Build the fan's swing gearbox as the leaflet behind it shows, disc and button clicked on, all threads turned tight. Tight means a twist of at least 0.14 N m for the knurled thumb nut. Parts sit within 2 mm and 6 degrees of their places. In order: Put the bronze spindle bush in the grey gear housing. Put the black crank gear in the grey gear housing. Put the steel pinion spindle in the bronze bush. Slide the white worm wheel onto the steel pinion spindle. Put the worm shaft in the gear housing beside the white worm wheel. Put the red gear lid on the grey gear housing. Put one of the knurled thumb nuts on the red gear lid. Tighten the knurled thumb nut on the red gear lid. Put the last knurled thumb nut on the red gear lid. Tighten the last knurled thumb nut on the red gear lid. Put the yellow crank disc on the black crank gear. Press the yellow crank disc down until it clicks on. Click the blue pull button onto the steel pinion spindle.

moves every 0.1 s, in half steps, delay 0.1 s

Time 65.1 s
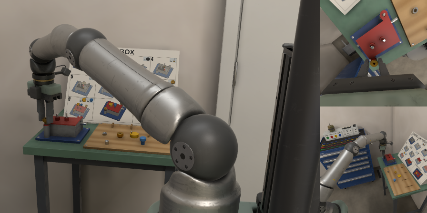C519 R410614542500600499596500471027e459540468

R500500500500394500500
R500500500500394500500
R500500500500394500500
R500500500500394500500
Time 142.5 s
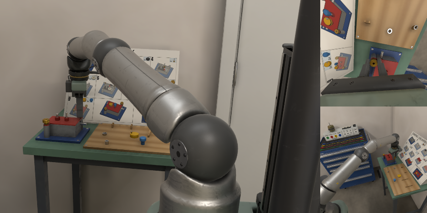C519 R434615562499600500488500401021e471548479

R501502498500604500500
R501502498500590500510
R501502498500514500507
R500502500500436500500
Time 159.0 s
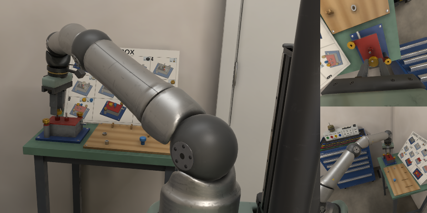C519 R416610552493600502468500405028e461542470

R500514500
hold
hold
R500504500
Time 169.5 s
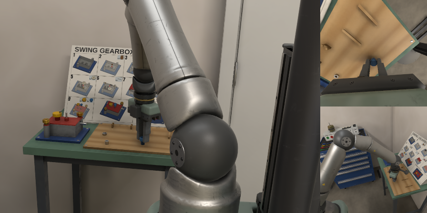C519 R489623534499600500566500425020e489505464

R439464518
R419472525
R407474525
R407472525
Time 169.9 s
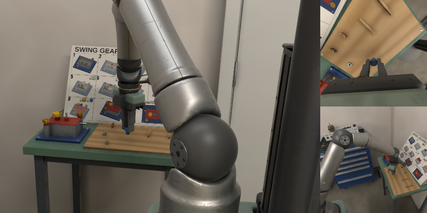C519 R472615538500600500567500425020e482508463

R409474526
R406474526
R406474526
R407474525
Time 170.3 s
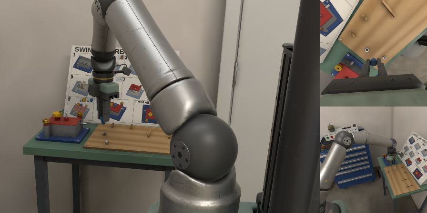C519 R449609544500600500567500425020e474515464

R407474525
R407474525
R416476525
R428482521
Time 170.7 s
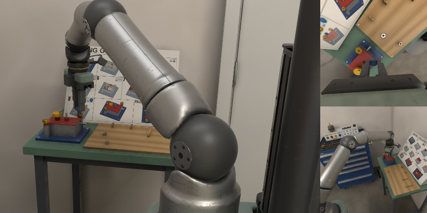C519 R432604549500600500567500425020e467527468

R451496513
R475510507
R491510504
hold
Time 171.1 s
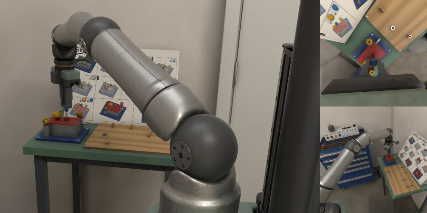C519 R424604551500600500567500425020e465535471

hold
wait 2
R502502501
R502504501
R500506500
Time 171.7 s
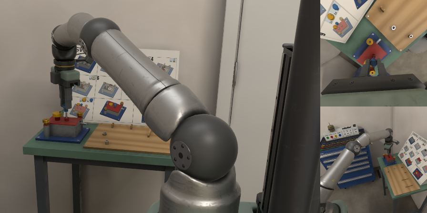C519 R424605551499600500567500425020e465535471

R500508500
R501512498
R501512498
R500508500
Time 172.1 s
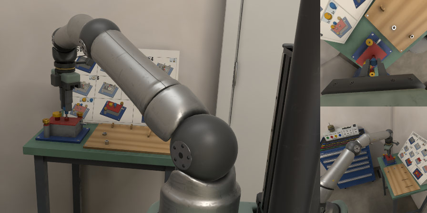C519 R425607551500600500566500425020e465535471

R499506502
hold
hold
hold
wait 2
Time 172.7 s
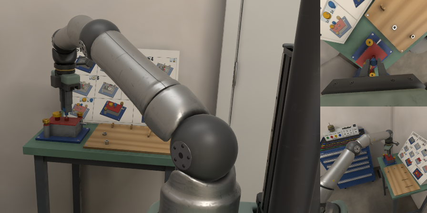C519 R425607551499600500567500425020e465535471

R500508500
R500514500
R500520500
R500524500498500499500
R500526500
R500528500
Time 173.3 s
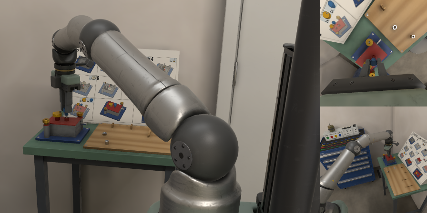C519 R424608551499600500567500425020e465536471

hold
hold
R500514500
R500504500
R500502500500500500500
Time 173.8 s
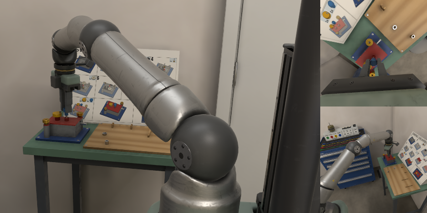C519 R424608551500600500567500425020e465536471

R500502500500500500510
hold
hold
hold
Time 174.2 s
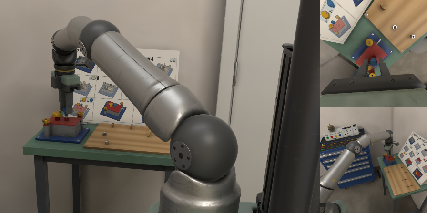C519 R424608551500600500567500425030e465536471

R500494500
R501474498
R505452496
R514434480
